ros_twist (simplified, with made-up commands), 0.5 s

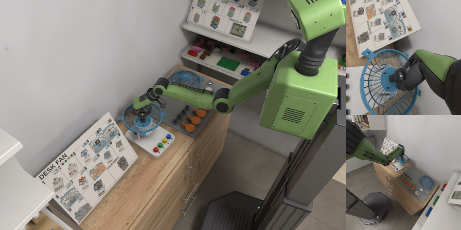R 670 -77 981, 9 -19 -98, 88 48 -2, 27, tips 15 18 124, 15 75 125, 6 45 63, -10 43 56. Base. Camera 180 764 2041, 24 -62 -74, -93 -37 1

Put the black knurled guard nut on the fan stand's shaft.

twist: {linear: {x: 0.001, y: -0.001, z: -0.048}, angular: {x: 0.00, y: 0.00, z: -0.01}}
gripper: {position: 0.012}
thumb: {thumb_x: 0.000, thumb_y: 0.000, thumb_z: 0.000}
index: {index_x: 0.000, index_y: 0.000, index_z: 0.000}
middle: {middle_x: 0.000, middle_y: 0.000, middle_z: 0.000}
ring: {ring_x: 0.000, ring_y: 0.000, ring_z: 0.000}
cmd_vel: {linear: {x: 0.000, y: 0.000}, angular: {z: 0.000}}
